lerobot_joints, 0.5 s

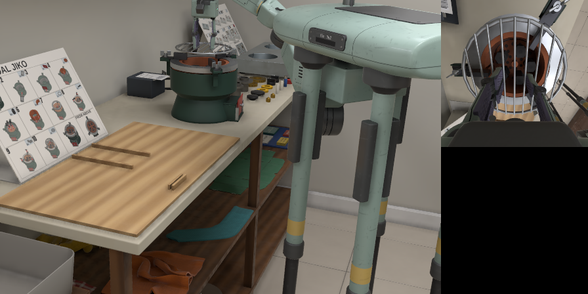R joints 23 119 -80 49 107 -115 72, 819 52 253, 0 0 -100, -64 -77 0, 43. Torso joints 601. Base. Camera -941 945 606, 82 -45 -35, -47 -88 3
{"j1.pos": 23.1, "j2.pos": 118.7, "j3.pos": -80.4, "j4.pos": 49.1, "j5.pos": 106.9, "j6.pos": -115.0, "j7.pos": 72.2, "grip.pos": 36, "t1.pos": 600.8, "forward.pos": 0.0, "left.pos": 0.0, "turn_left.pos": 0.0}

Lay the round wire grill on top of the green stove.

{"j1.pos": 25.1, "j2.pos": 117.5, "j3.pos": -79.6, "j4.pos": 53.0, "j5.pos": 107.1, "j6.pos": -113.8, "j7.pos": 74.1, "grip.pos": 26, "t1.pos": 600.9, "forward.pos": 0.1, "left.pos": 0.0, "turn_left.pos": 0.0}
